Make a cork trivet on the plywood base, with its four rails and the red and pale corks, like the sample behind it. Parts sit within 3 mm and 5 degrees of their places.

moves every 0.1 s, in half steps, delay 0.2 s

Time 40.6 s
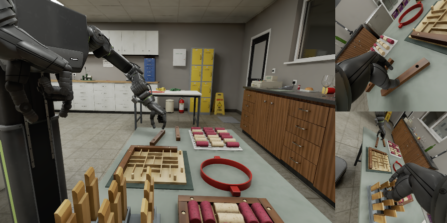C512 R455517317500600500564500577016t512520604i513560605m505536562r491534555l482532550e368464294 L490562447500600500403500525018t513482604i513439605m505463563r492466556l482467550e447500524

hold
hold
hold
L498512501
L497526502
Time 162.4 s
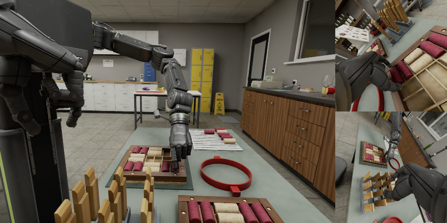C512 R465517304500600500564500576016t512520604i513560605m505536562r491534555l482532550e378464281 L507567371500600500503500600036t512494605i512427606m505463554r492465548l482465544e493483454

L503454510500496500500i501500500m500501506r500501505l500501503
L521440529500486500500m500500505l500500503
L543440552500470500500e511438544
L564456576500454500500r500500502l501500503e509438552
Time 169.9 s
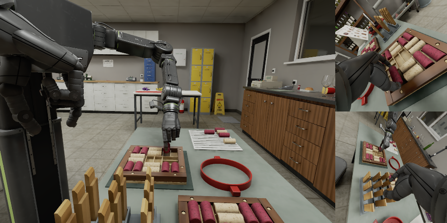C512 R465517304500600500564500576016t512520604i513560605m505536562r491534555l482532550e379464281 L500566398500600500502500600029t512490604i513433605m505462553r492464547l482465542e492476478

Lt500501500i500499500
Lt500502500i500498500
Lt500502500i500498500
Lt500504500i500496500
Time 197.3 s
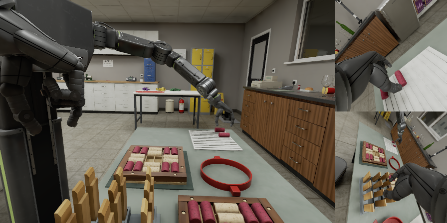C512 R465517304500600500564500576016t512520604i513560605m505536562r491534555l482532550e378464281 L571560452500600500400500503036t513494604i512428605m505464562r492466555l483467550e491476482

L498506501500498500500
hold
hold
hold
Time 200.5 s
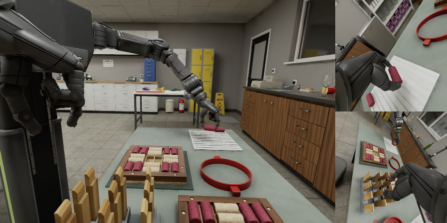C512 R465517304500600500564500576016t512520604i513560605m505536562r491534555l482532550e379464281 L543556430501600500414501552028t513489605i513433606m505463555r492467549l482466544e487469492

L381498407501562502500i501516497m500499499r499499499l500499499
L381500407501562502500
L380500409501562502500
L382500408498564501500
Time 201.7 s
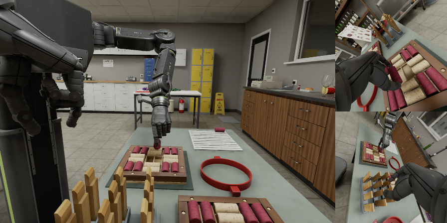C512 R465517304500600500564500576016t512520604i513560605m505536562r491534555l482532550e379464281 L488559386500600500500500600029t513489605i513433605m505462553r491465547l482465543e496465465

L492516498
hold
L498502501
hold
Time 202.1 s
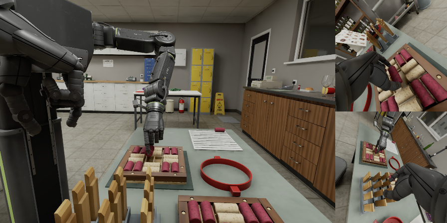C512 R465517304500600500564500576016t512520604i513560605m505536562r491534555l482532550e379464281 L487561385500600500503500600029t513489605i513433605m505462553r491465547l482465543e496468463

hold
hold
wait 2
L500498504
hold
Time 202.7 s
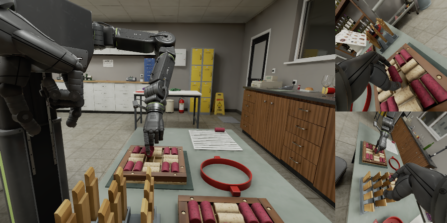C512 R465517304500600500564500576016t512520604i513560605m505536562r491534555l482532550e378464281 L487562385500600500502500600029t513489605i513433605m505462553r491465547l482465543e496469463

hold
L499500503
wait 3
L497512502500502500500
L495524503t501485498i502515498r500499500
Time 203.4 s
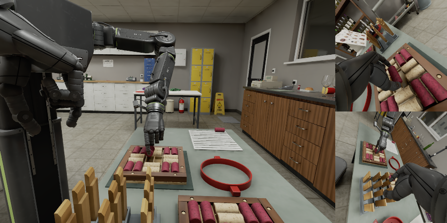C512 R465517304500600500564500576016t512520604i513560605m505536562r491534555l482532550e379464281 L487562385500600500502500600029t513489605i513433605m505462553r491465547l482465543e496468463

L495528503t501486498
L497524502t501489499i501511499
Lt500496500i499504500
L499506503t500501500i499500500r500501500
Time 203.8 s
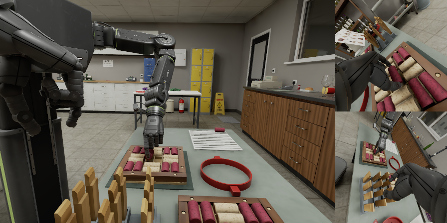C512 R465517304500600500564500576016t512520604i513560605m505536562r491534555l482532550e379464281 L486566385500600500503500600029t513490605i513432606m505462553r491464547l482465543e495472463

Lt500501500i500499500
L499500503t500501500i500498500
Lt500502500i500498500
Lt500504500i500497500
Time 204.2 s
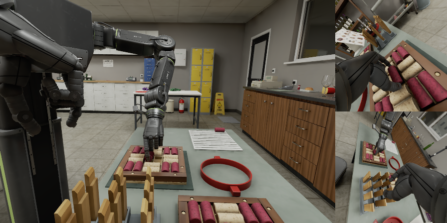C512 R465517304500600500564500576016t512520604i513560605m505536562r491534555l482532550e378464281 L486566385500600500503500600033t513492605i512430606m505462553r492465547l482465543e495472463

Lt500503500m500500501r500500501l500501501
L499496503t500501500m500501505r500502502l500500502
L500476504m500500505r500501505l500501504
L506456510500498500500m500500505r500500504
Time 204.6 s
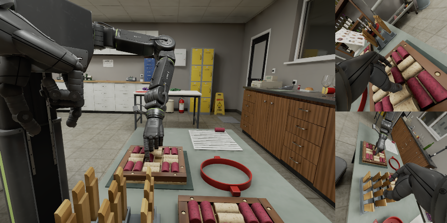C512 R465517304500600500564500576016t512520604i513560605m505536562r491534555l482532550e379464281 L486566385500600500503500600037t513495605i512428606m505463555r492466548l482465544e495472463

L527442531500486500500m500500504r500500503
L550444557500474500500m500501504r500500502l501501503
L574458582500460500500
L589476597500450500500m500500501r500500502
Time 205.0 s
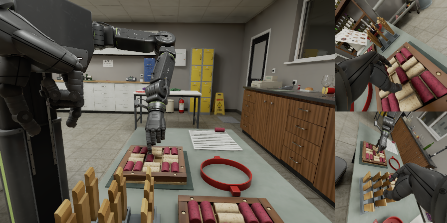C512 R465517304500600501564499576016t512520604i513560605m505536562r491534555l482532550e379464281 L492558390500600500494500600036t513494605i512427606m505464562r492466553l482467549e495466468

L596490604500446500500
L598496605500444500500r500500502
L599500607502444499500
L599500607502444499500
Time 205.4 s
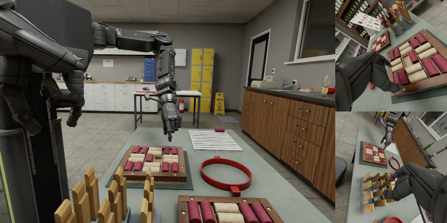C512 R465517304500600500564500576016t512520604i513560605m505536562r491534555l482532550e378464281 L505556404500600500469500595036t513494605i512427606m505464562r492467555l482467550e491465484

L599500607502446499500
L599500607500446500500
L599498607499446498500
L599498607499444498500
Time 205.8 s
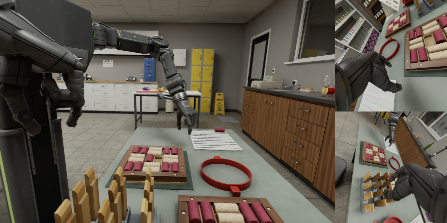C512 R465517304500600500564500576016t512520604i513560605m505536562r491534555l482532550e379464281 L524556424499600500438500578036t513494605i512427606m505464562r492467556l482467550e486466495

L599498607502446499500
L598498605502446499500
L598498605502446499500
L598500605502444499500
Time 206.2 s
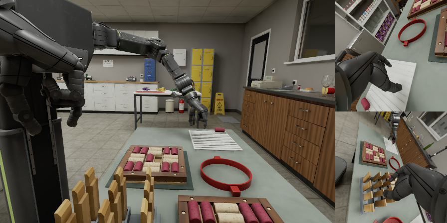C512 R465517304500600500564500576016t512520604i513560605m505536562r491534555l482532550e379464281 L539556439500600500419500559036t513494605i512427606m505464562r492467556l482467550e483467500

L599500607499444498500
L600500604501444497500
L598502603502442499500
L595508598502442499500
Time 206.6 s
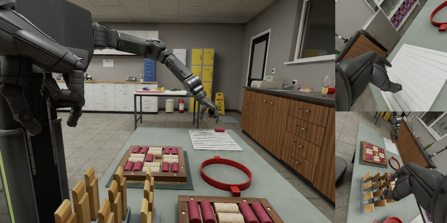C512 R465517304500600500564500576016t512520604i513560605m505536562r491534555l482532550e379464281 L555556456500600499405500531036t513494605i512427606m505464562r492467556l482467550e483469499

L579520582502454499500
L560532562501470497500
L537532537501484497500
L517526518
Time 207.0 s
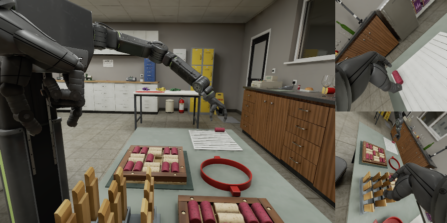C512 R465517304500600500564500576016t512520604i513560605m505536562r491534555l482532550e379464281 L570560471500600500400500503036t513494605i512427606m505464562r492466556l482467550e486474492

L505516504
hold
hold
L497500499500500500500
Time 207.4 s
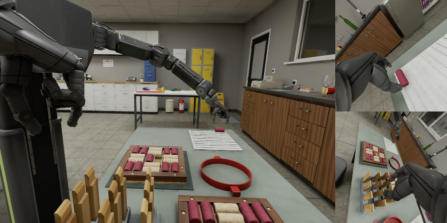C512 R465517304500600500564500576016t512520604i513560605m505536562r491534555l482532550e378464281 L572562473500600500400500501036t513494605i512427606m505464562r492466556l482467550e487478489

hold
hold
hold
L497514499
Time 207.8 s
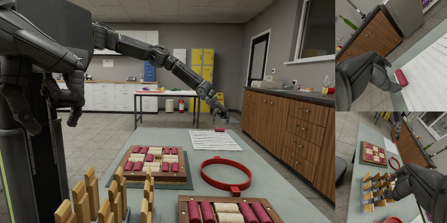C512 R465517304500600500564500576016t512520604i513560605m505536562r491534555l482532550e378464281 L572563473500600500400500501036t513494605i512427606m505464562r492466556l482467550e487478489

L497528499500502500500
L496540498
L497540499t500498500i500501500
L497530499t500496500i500503500
hold
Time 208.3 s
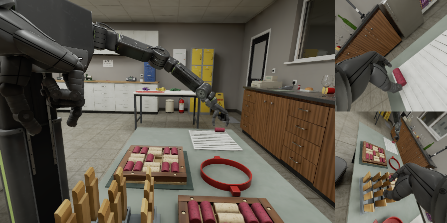C512 R465517304500600500564500576016t512520604i513560605m505536562r491534555l482532550e378464281 L572568472500600500400500502036t513494605i512428606m505464562r492466556l482467550e487482486

L497506502t500496500i500504500
L497498499t500496500i500504500
L497478499i500501500
L493454495t500496500i500504500r500500499
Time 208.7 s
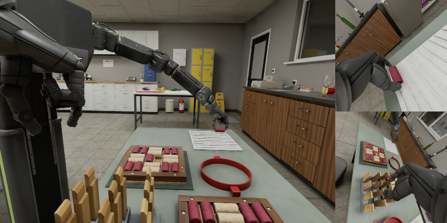C512 R465517304500600500564500576016t512520604i513560605m505536562r491534555l482532550e378464281 L572570472500600500400500502030t513490605i512431606m505464562r492466556l482467550e487484484

L479430480500508500500t500491499i501510499m500500498r500500498l500500498
L459418459500518500500t501486498i502516498m500500497r500500497e489420557
L435430433500534500500
L416454412500548500500t501484497i501516497m500500497r500500498l501500498
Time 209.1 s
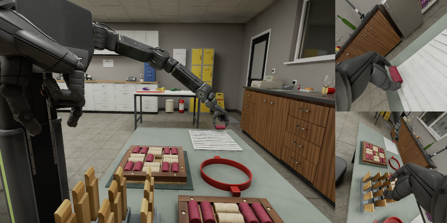C512 R465517304500600500564500576016t512520604i513560605m505536562r491534555l482532550e378464281 L570561470500600500400500505029t513489605i513432605m505463560r492467554l482467548e487476491

L406478399500556500500r500500498
L402490392498558501500m500500497r500500498l501500498
L401496390498558501500e492488514
L400498391498556501500m500500497r500500498l500500498e499490503
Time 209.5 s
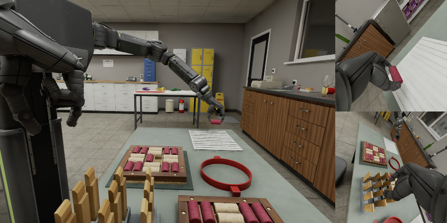C512 R465517304500600500564500576016t512520604i513560605m505536562r491534555l482532550e379464281 L558556457501600501404500529028t513489604i512433605m505463557r492467552l483467546e484470498

L400500391498556501500
L400500391498556501500
L400500391499558503500m500499498r500499498l500499499
L400500391501558502500
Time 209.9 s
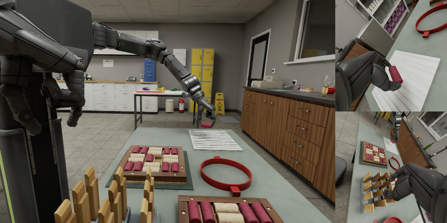C512 R465517304500600500564500576016t512520604i513560605m505536562r491534555l482532550e379464281 L543556439501600500418501557028t513489604i512433605m505463554r492467550l482467544e483469499

L400500391500558500500e524494461
L400500391500556500500e528492452
L401500393498556501500e533488440
L401498393498556501500r499499499l500499499
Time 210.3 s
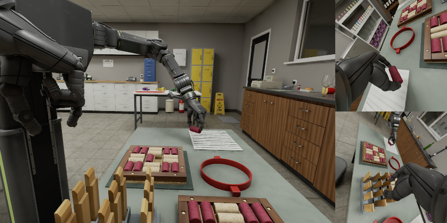C512 R465517304500600500564500576016t512520604i513560605m505536562r491534555l482532550e379464281 L527556422501600501440500580029t513489604i512433605m505462553r492466548l482466544e486468494

L401498393498556501500e533494424
L402500395501556502500e531496421
L402502397501560502500e529504413
L407508401498560501500r500499500e524510413
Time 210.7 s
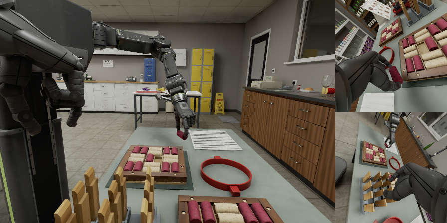C512 R465517304500600500564500576016t512520604i513560605m505536562r491534555l482532550e379464281 L511556404501600500468500595029t513489604i512433605m505462553r491465547l482465543e492467482

L421516416498548501500
L439526436498532501500
L460528463
L479524482
